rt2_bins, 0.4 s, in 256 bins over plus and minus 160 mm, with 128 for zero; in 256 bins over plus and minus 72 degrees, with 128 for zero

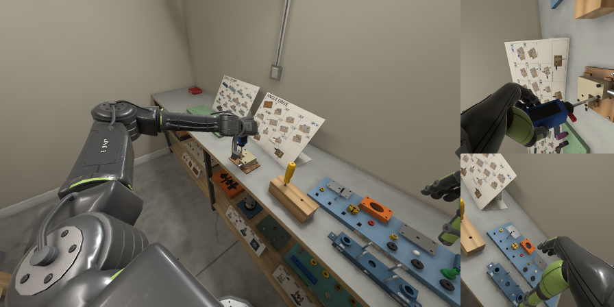R 458 -192 314, 0 0 -100, 100 0 0, 96, tips 15 -12 123, 21 106 124, 4 106 125, -13 107 122, -28 104 102. L 612 347 221, 53 61 -60, -74 67 3, 36, tips 16 -20 124, 21 -71 125, 4 -70 125, -13 -69 122, -27 -69 109. Base. Head 36 40. Camera 93 50 597, 62 45 -64, 58 -81 0

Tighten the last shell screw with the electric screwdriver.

0 127 129 128 128 128 128 0 128 128 128 128 128 128 128 128 128 128 128 128 128 128 128 127 129 131 128 128 132 201 128 128 128 128 128 128 128 127 128 128 127 128 128 128 128 128 128 128 128 128
